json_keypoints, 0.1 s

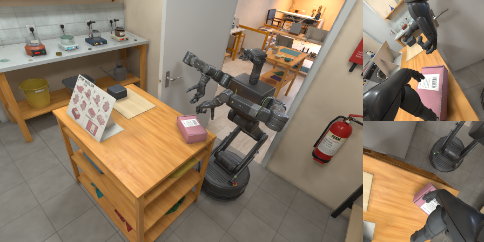R 428 -218 1077, 87 -13 -47, -46 12 -88, 90, tips 15 -6 124, 23 100 126, 6 99 125, -10 40 66, -21 40 60. L 435 -44 1029, 0 0 -100, -31 95 0, 89, tips 15 5 125, 24 -99 126, 6 -99 126, -10 -40 66, -21 -39 60. Base. Camera 1343 647 1807, -56 -56 -60, -76 64 11
{"right": {"points": [322.7, -202.3, 1133.2, 452.7, -224.4, 1125.9, 402.5, -211.6, 1028.3], "thumb": [14.7, -6.0, 124.4], "index": [23.5, 99.7, 125.6], "middle": [6.5, 99.3, 125.5], "ring": [-10.3, 40.0, 66.2], "little": [-21.3, 39.5, 59.5]}, "left": {"points": [435.0, -43.9, 1149.5, 418.4, 7.9, 1029.4, 451.8, -96.2, 1029.6], "thumb": [14.8, 5.3, 124.8], "index": [23.6, -99.1, 125.9], "middle": [6.4, -98.8, 125.5], "ring": [-9.7, -40.2, 66.5], "little": [-20.7, -39.3, 59.6]}, "base": [0.0, 0.0, 0.000]}

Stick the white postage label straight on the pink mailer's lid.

{"right": {"points": [322.7, -202.1, 1133.4, 452.6, -224.2, 1125.9, 402.5, -211.7, 1028.7], "thumb": [14.8, -6.0, 124.4], "index": [23.4, 99.0, 125.4], "middle": [6.4, 99.0, 125.4], "ring": [-10.4, 40.2, 65.4], "little": [-21.0, 39.5, 59.5]}, "left": {"points": [446.2, 3.7, 1165.0, 429.4, 55.6, 1045.0, 462.8, -48.1, 1044.9], "thumb": [14.9, 5.3, 124.8], "index": [23.5, -99.1, 125.9], "middle": [6.3, -99.0, 125.5], "ring": [-9.8, -40.2, 66.6], "little": [-20.9, -39.2, 59.0]}}
